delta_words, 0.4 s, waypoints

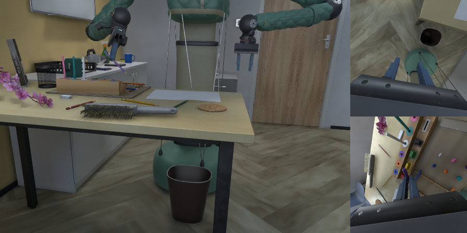R -270 70 1165, -10 84 -53, -45 44 78, 6. L 345 117 1316, 0 100 0, -98 0 18, 46. Base. Camera 958, 1 27 96, 100 -2 0

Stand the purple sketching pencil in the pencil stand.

R left 29 up 21 near 48 tipnear 6 ccw 8 tipleft 27 close 6 L right 0 tipaway 0
